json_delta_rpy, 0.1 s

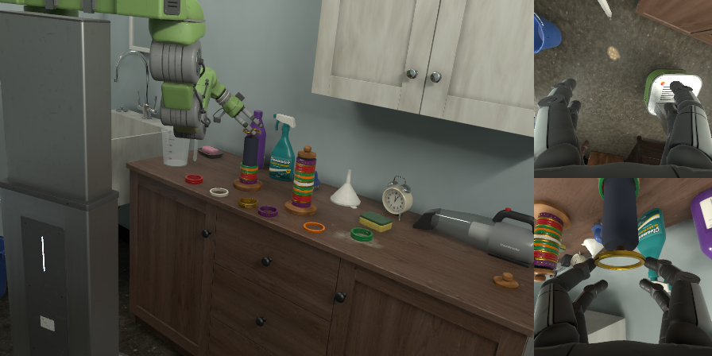R 704 -153 242, 46 -61 -64, 79 61 0, 65, tips 18 -44 147, 18 37 147, -18 33 147, -18 -32 146. L 364 478 59, 0 0 -100, 0 -100 0, 126, tips 18 74 147, 18 -74 147, -18 -74 147, -18 74 147. Base. Camera -987 -876 646, 89 34 -31, 39 -92 9

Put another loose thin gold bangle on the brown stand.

{"right": {"position": {"x": 0.3, "y": -0.1, "z": -2.4}, "grip": 0.40, "thumb": {"thumb_x": 0.0, "thumb_y": 1.1, "thumb_z": 0.1}, "index": {"index_x": 0.0, "index_y": -1.0, "index_z": -0.4}, "middle": {"middle_x": 0.0, "middle_y": -1.9, "middle_z": 0.0}}}
